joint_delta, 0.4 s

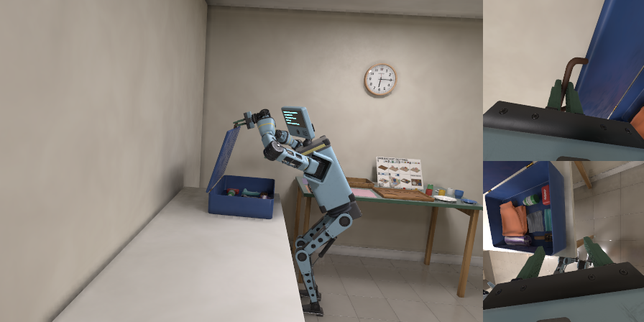R joints 135 73 -78 124 -67 77 45, 434 -248 284, 27 47 -84, 23 -88 -42, 76. L joints 137 35 -58 97 47 -93 -40, 620 216 542, 94 6 -32, -32 -2 -95, 10. Torso joints 374. Base. Camera 196 2493 662, 16 -98 -16, -98 -17 6

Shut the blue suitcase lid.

R500498500499499500501500 L498522526578558420538497 B500500500
